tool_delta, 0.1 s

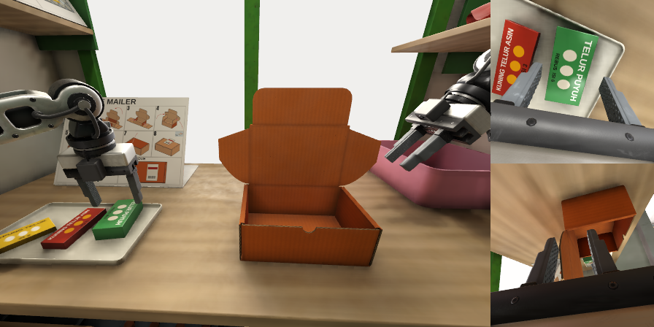R 314 132 368, -59 81 3, -6 0 -100, 38. L -280 222 367, -2 99 17, 99 0 14, 75. Base. Head 6 21. Camera 290, 0 36 93, 100 0 0

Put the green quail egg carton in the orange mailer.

R500500500500500500500 L497499520500500500500 B500500500
